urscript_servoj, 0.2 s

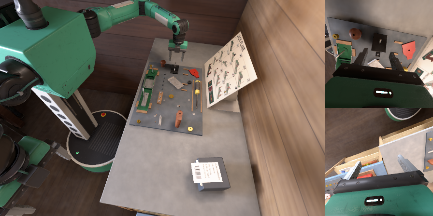R joints -2 116 19 113 -60 93 -151, 430 -443 314, 0 0 -100, 0 100 0, 110. L joints 86 69 -85 106 89 -92 -43, 542 408 105, 0 1 -100, 99 17 0, 66. Torso joints 611. Base. Camera 694 -435 716, -15 57 -81, 95 31 4
servoj([-0.0375, 2.0267, 0.3273, 1.9739, -1.0414, 1.6296, -2.6363]) # right
rq_move(0) # right
servoj([1.5066, 1.2023, -1.4803, 1.8573, 1.5492, -1.6079, -0.7457]) # left
rq_move(103) # left
set_torso([0.611])
set_base([0.000, 0.000, 0.0000])

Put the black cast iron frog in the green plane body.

servoj([1.4980, 1.2030, -1.4825, 1.8561, 1.5435, -1.5987, -0.7479]) # left
set_base([0.000, 0.000, -0.0003])
